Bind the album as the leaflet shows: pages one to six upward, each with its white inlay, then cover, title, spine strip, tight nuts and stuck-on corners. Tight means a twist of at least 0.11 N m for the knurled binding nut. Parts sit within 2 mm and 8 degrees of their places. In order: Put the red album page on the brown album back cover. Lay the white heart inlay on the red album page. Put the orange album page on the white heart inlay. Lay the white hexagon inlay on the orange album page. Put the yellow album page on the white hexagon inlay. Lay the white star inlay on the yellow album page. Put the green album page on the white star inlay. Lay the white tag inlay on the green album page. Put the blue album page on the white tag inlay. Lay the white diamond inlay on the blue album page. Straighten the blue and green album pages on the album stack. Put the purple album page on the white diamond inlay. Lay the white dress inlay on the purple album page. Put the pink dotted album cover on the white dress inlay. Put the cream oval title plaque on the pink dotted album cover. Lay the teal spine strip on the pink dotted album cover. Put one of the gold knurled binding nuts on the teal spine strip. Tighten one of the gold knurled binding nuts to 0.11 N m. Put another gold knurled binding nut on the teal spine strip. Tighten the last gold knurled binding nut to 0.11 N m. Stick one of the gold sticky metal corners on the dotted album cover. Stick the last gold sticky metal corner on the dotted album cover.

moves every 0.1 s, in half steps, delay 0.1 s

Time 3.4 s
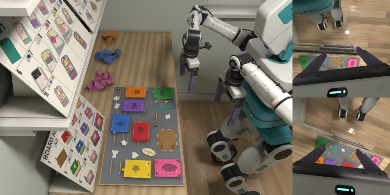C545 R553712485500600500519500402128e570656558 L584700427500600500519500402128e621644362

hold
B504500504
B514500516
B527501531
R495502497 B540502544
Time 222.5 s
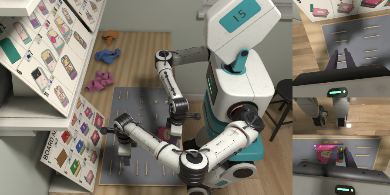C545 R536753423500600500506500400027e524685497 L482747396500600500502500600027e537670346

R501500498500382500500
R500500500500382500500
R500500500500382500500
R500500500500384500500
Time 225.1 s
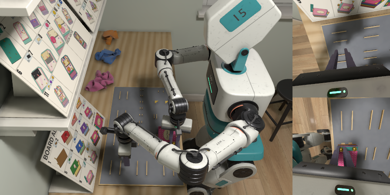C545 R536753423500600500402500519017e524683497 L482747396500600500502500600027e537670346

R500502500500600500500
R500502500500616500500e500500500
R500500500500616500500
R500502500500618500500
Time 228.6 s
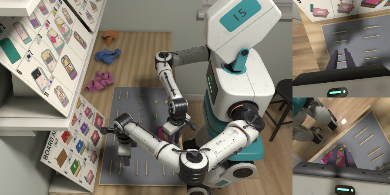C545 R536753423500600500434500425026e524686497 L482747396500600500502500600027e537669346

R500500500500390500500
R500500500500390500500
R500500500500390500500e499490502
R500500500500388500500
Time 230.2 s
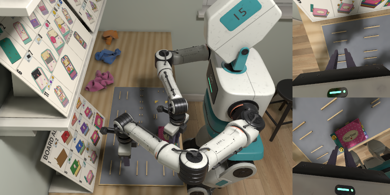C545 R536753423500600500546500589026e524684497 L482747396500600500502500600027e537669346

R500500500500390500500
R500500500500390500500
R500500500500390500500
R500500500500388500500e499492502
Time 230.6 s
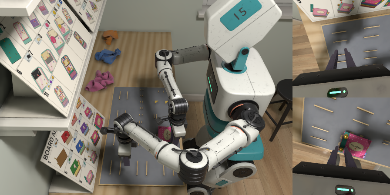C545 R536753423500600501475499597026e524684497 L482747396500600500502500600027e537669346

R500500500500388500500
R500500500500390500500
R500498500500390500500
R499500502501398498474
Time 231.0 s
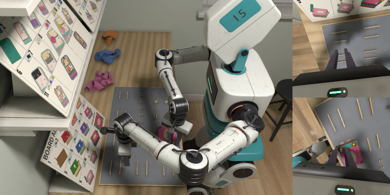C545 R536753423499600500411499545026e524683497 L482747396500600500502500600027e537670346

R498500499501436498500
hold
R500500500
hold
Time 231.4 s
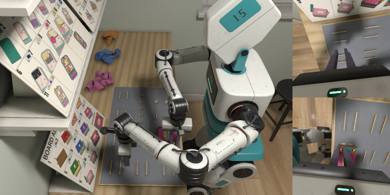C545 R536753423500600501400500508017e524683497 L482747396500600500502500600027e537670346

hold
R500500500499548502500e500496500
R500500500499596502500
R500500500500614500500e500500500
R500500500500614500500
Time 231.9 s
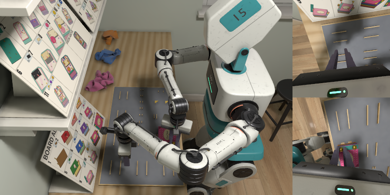C545 R536753423500600501409499542017e524683497 L482747396500600500502500600027e537669346

R500500500500614500500e500500500
R500500500500614500500
R500500500500614500500
R500500500500616500500e499496502
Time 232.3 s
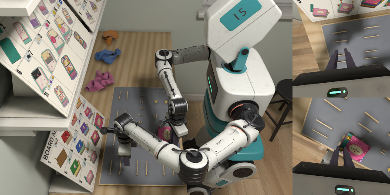C545 R536753423501600500474500597017e524683497 L482747396500600500502500600027e537669346

R500500500500616500500
R500500500502614501500
R500500500502614501500
R501500498500614500500
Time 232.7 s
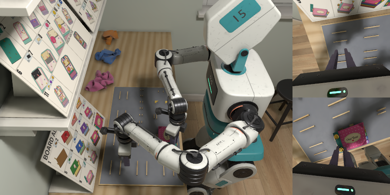C545 R536753423501600500567499575017e524684497 L482747396500600500502500600027e537670346

R501500498500614500500
R501500498500614500500e500496500
R500500500499616502500
R500500500499616502500
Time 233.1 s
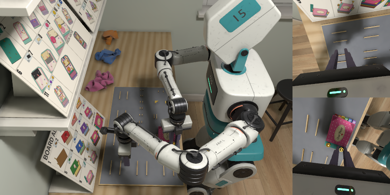C545 R536753423500600500600500497017e524684498 L482747396500600500502500600027e537670346

R500500500500614500500
R500500500500614500500
R500500500500614500500e500498500
R500500500500616500500
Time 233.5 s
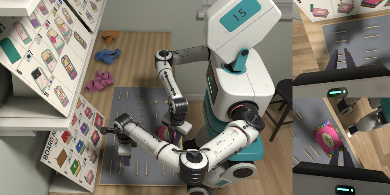C545 R536753423499600500562500421017e524684498 L482747396500600500502500600027e537670346

R498500499500616500500
R500500500500616500500
R500500500498616499500
R500500500499612502500e500500500
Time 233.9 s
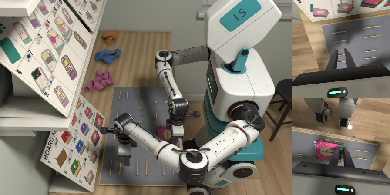C545 R536753423500600500479500402017e524686497 L482747396500600500502500600027e537670346

R500500500500600500500
R501500498500582500500
R500500500500558500500
R500500500500536500500
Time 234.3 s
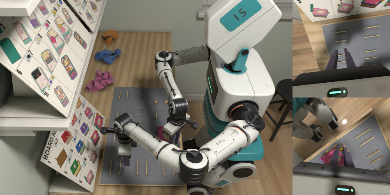C545 R536753423500600500422500438017e524686497 L482747396500600500502500600027e537669346

R500500500500520500500
R500500500500510500500
hold
hold
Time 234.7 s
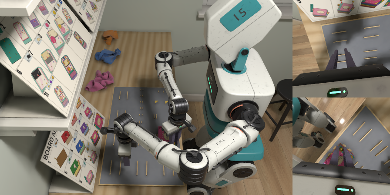C545 R536753423500600500414500449017e524687497 L482747396500600500502500600027e537669346

R500500500500500500510
hold
hold
hold
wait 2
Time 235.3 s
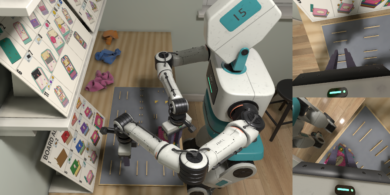C545 R536753423500600500414500449027e524687497 L482747396500600500502500600027e537669346

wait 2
R500500500500458500500
R500500500500416500500e499490502
R500500500500402500500
R500500500500402500500
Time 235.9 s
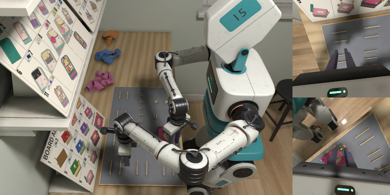C545 R536754423500600500441500419027e524685497 L482748396500600500502500600027e537670346

R498500499500402500500
R500500500500400500500
R500500500500400500500e500494500
R500500500500400500500
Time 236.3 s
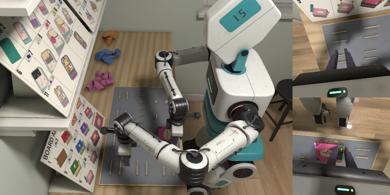C545 R536753423499600500513500401027e524685498 L482747396500600500502500600027e537670346

R500500500500402500500
R500502500501408498473
R500500500500442500500
R500500500500480500500
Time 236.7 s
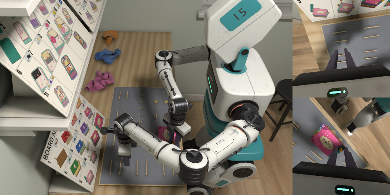C545 R536754423500600500573500432027e524685498 L482747396500600500502500600027e537669346

hold
hold
hold
hold
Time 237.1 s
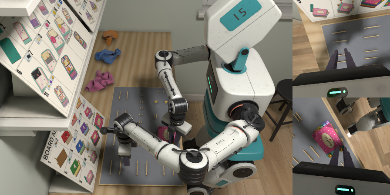C545 R536754423500600500576500435017e524685498 L482747396500600500502500600027e537669346

hold
R500500500500538500500e500496500
R500500500500578500500
R500500500500590500500
R500500500500590500500e500502500
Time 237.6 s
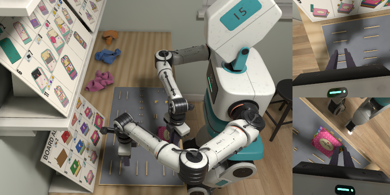C545 R536754423500600500539500408018e524685498 L482747396500600500502500600027e537669346

R500500500500592500500
R500500500500592500500
R500500500500590500500e500500500
R501500498500590500500
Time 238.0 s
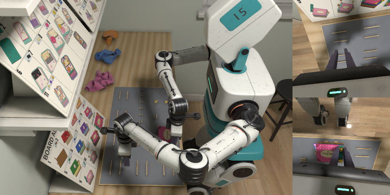C545 R536754423500600500472500404017e524685497 L482747396500600500502500600027e537669346

R501500498500586500500
R500500500499578502500
R500500500499558502500
R500500500500536500500
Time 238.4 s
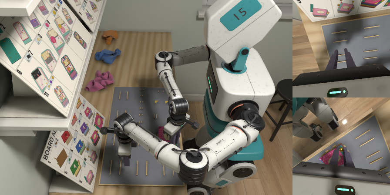C545 R536754423499600500425500434017e524686497 L482747396500600500502500600027e537669346

R500500500500518500500
R500500500500508500500
R500500500500504500500
Re499490502
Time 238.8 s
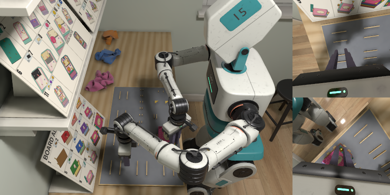C545 R536754423500600500419500441017e524687497 L482747396500600500502500600027e537669346

hold
hold
R500500500500500500510
hold
hold
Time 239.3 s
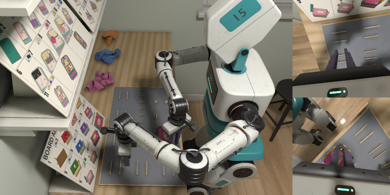C545 R536754423500600500419500441017e524685497 L482747396500600500502500600027e537670346

hold
hold
hold
R500500500500460500500
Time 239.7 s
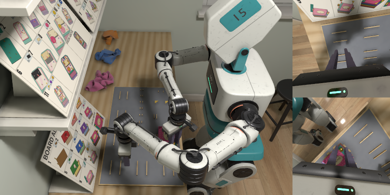C545 R536754423500600500419500441027e524685497 L482747396500600500502500600027e537670346

R500500500500420500500
R500500500500406500500
R500500500500406500500
R500500500500406500500
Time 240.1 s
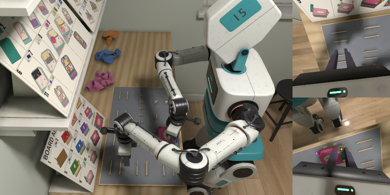C545 R536754423499600500472500404027e524686497 L482747396500600500502500600027e537670346

R500500500500406500500
R500500500500406500500e500494500
R500500500501406498500
R500500500500406500500
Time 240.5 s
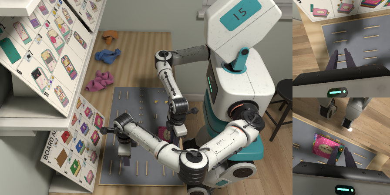C545 R536753423500600499542500409027e524685498 L482747396500600500502500600027e537669346

R500500500500412500473
R500500500500446500500
R500500500500482500500
hold
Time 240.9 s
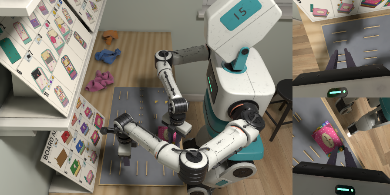C545 R536754423500600499576499435027e524685498 L482747396500600500502500600027e537669346

hold
hold
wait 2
R500500500500538500500e500492497
R500500500500576500500
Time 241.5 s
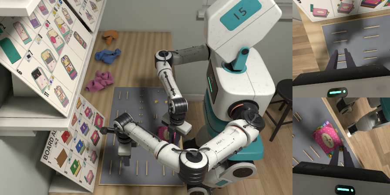C545 R536754423500600499568499427017e524684498 L482748396500600500502500600027e537670346

R500500500500590500500
R500498500500592500500
R500500500500592500500
R500500500500590500500
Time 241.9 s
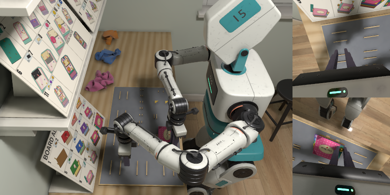C545 R536754423500600500506500400017e524685498 L482747396500600500502500600027e537670346

R500500500500590500500
R500500500500590500500
R500500500500586500500e500496500
R500500500500578500500
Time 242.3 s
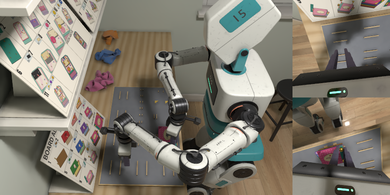C545 R536754423500600500449500414018e524686497 L482747396500600500502500600027e537670346

R500500500500558500500
R500500500500536500500
R500500500500518500500
R500500500500508500500
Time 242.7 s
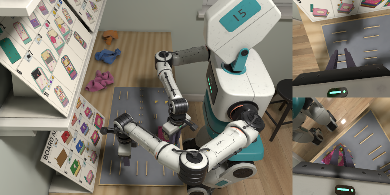C545 R536754423500600500421500439017e524686497 L482747396500600500502500600027e537670346

R500500500500504500500
hold
hold
R500500500500500500510
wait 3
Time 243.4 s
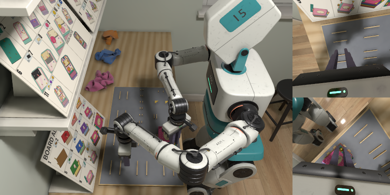C545 R536754423500600500420500441017e524686497 L482747396500600500502500600027e537670346

hold
hold
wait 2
R500500500500460500500
R500500500500420500500
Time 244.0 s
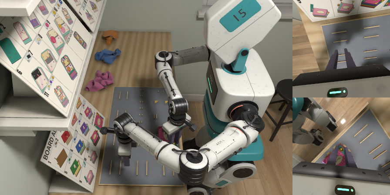C545 R536754423500600500420500441027e524686497 L482747396500600500502500600027e537670346

R500500500500408500500
R500500500500406500500e500494500
R500500500500406500500
R500500500500406500500
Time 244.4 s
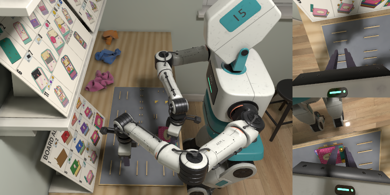C545 R536753423500600500481500402027e524685497 L482747396500600500502500600027e537669346

R500500500500406500500
R500500500500406500500
R500500500500406500500e499490502
R500500500500414500473
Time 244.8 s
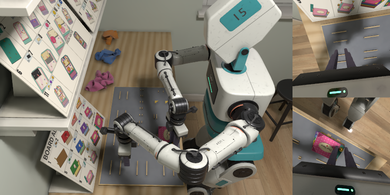C545 R536754423500600499551500414027e524684498 L482747396500600500502500600027e537670346

R500498500500446500500
hold
hold
hold
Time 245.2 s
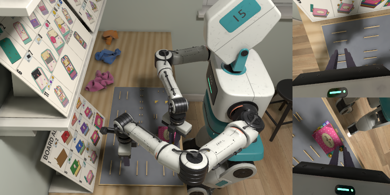C545 R536753423500600499576500435017e523684498 L482747396500600500502500600027e537670346

hold
R500502500500538500500
R500502500500576500500
R500500500500590500500
R500500500500592500500
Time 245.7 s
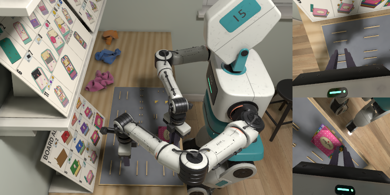C545 R536753423499600499548500412017e524685498 L482747396500600500502500600027e537670346

R500500500500592500500
R500500500500590500500e500496500
R500500500500590500500
R500500500500590500500
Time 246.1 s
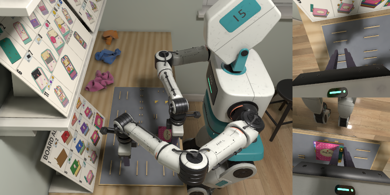C545 R536753423499600500481500402017e524685497 L482747396500600500502500600027e537670346

R500500500500586500500
R498500499500578500500
R500500500500558500500
R500500500499536502500
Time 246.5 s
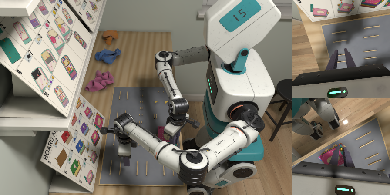C545 R536753423500600501432500427017e524686497 L482747396500600500502500600027e537670346

R500500500499520502500
R500500500500510500500
hold
hold
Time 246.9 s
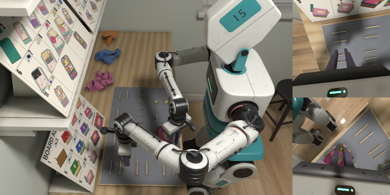C545 R536753423499600500419500441017e524686497 L482747396500600500502500600027e537670346

R500500500500500500510
hold
hold
hold
hold
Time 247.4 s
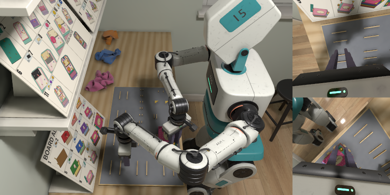C545 R536753423499600500419500441027e524686497 L482747396500600500502500600027e537670346

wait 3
R500500500500466500500
R500500500500436500500e500496500
R500500500500440500500
R500500500500456500473
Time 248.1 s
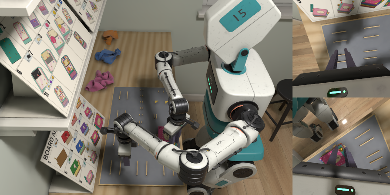C545 R536753423499600500440500420027e524686497 L482747396500600500502500600027e537669346

R500502500500476500500
hold
hold
hold
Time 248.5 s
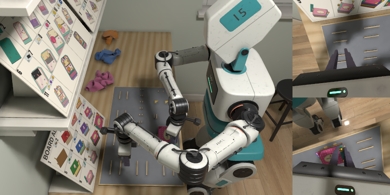C545 R536754423499600500453500412017e524686497 L482747396500600500502500600027e537669346

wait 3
R501500498498504499500
R501500498498508499500
R501500498500510500500
R500500500500510500500
